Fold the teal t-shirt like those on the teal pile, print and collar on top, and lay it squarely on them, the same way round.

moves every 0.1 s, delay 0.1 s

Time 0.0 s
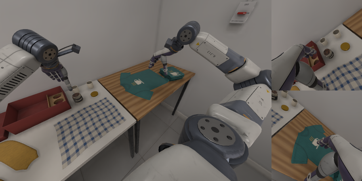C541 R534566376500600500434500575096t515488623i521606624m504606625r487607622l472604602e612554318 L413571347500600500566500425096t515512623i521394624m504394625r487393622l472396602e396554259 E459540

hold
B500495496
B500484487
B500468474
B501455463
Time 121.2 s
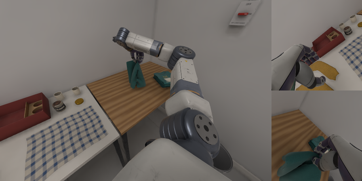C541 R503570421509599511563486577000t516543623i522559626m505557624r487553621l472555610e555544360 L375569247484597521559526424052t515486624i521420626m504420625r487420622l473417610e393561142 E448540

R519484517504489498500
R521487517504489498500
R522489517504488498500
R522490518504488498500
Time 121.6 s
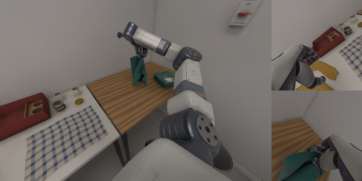C541 R510564428510598517550481584000t516543622i522559626m505557624r487553621l472555610e562545358 L375569247484597521559526424052t515486624i521420626m504420625r487420622l473417610e393561142 E448540

R523491519504488498500
R524492519505488499500
R525493519505488499500
R526495519505489499500
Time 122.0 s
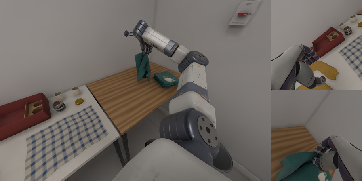C541 R519560436509597523534475591000t516543622i522559626m505557624r487553621l472555610e569549355 L375569247484597521559526424052t515486624i521420626m504420625r487420622l473417610e393561142 E448540

R526497519505489499500
R526498518505488499500
R525499518505488499500
R525500517505489499500
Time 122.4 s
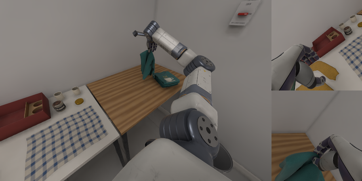C541 R530559444506595530519469593000t516544622i522559626m505557624r487553621l472555610e576553352 L375569247484597521559526424052t515486624i521420626m504420625r487420622l473417610e393561142 E448540

R526500517505489500500
R526500516505489500500
R526500515505490500500
R525500514504490500500
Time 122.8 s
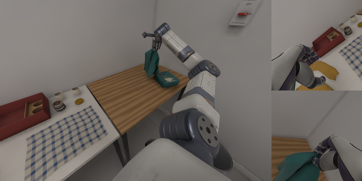C541 R539559451502593537504463593000t516544622i522559626m505557624r487553621l472555610e582557348 L375569247484597521559526424052t515486624i521420626m504420625r487420622l473417610e393561142 E448540

R525500514504490500500
R524500514504490501500
R523501513503491501500
R521501512503491501500
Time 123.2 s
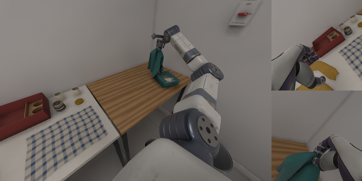C541 R549559457496591542492458590000t516544622i522559626m505556624r487553621l472555610e585559346 L375569247484597521559526424052t515486624i521420626m504420625r487420622l473417610e393561142 E448540

R520501512503492500500
R520501511502492500500
R519501510502492500500
R517502509502493501500
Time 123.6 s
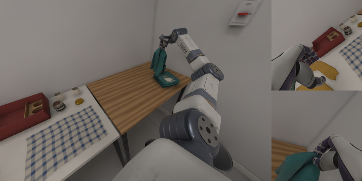C541 R557559462491590544481455588000t516544622i522559626m505556624r487553621l472555610e584559346 L375569247484597521559526424052t515486624i521420626m504420625r487420622l473417610e393561142 E448540

R516502509502494501500
R514502508501495500500
R513501507501495500500
R510501506501496500500
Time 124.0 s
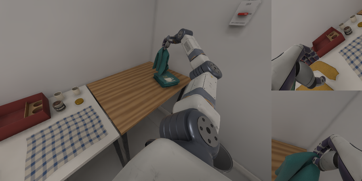C541 R564560465486589544474453585000t516544622i522559626m505556624r487553621l472555610e582557348 L375569247484597521559526424052t515486624i521420626m504420625r487420622l473417610e393561142 E448540

R509501505501497500500
R505500503500498500500
hold
hold
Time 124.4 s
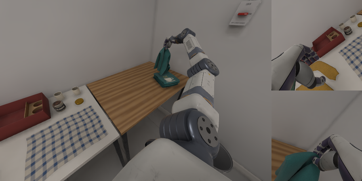C541 R567560467484588544470453583000t516544622i522559626m505556624r487553621l472555610e579555350 L375569247484597521559526424052t515486624i521420626m504420625r487420622l473417610e393561142 E448540

hold
hold
hold
hold
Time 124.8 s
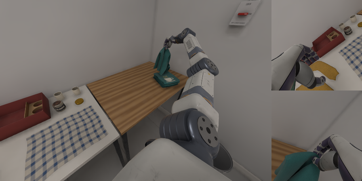C541 R567560468484588544470453583000t516544622i522559626m505556624r487553621l472555610e579555350 L375569247484597521559526424052t515486624i521420626m504420625r487420622l473417610e393561142 E448540

hold
hold
hold
hold
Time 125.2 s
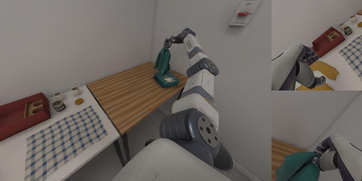C541 R567560468484588544470453583000t516544622i522559626m505556624r487553621l472555610e579555350 L375569247484597521559526424052t515486624i521420626m504420625r487420622l473417610e393561142 E448540

hold
hold
hold
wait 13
R494500499
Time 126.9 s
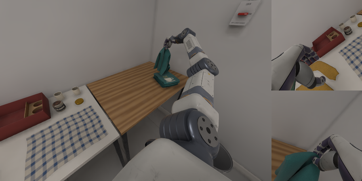C541 R567560468484588544470453583000t516544622i522559626m505556624r487553621l472555610e579555350 L375569247484597521559526424052t515486624i521420626m504420625r487420622l473417610e393561142 E448540

R488500499
R481500498499499499500
R477500498498500499500
R471500498498500499500
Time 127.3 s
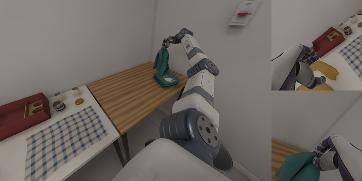C541 R562560467484589543469454583000t516544622i522559626m505556624r487553621l472555610e580555349 L375569247484597521559526424052t515486624i521420626m504420625r487420622l473417610e393561142 E448540

R469500498498500499500
R466500498497499500500
R464500498497500499500
R462502499497500499500
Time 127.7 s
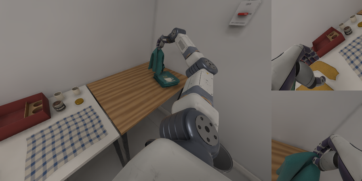C541 R549561466485590540469457585000t516544622i522559626m505556624r487553621l472555610e578555350 L375569247484597521559526424052t515486624i521420626m504420625r487420622l473417610e393561142 E448540

R461504499497500499500
R461506499496500499500
R463508500495500498500
R465510500495500498500
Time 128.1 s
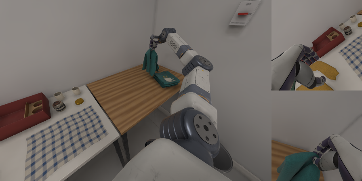C541 R534563466487592536469462587000t516544622i522559626m505556624r487553621l472555610e574553353 L375569247484597521559526424052t515486624i521420626m504420625r487420622l473417610e393561142 E448540

R468512500496500499500
R473514500496500499500
R476516500497499499500
R480518500497500498500
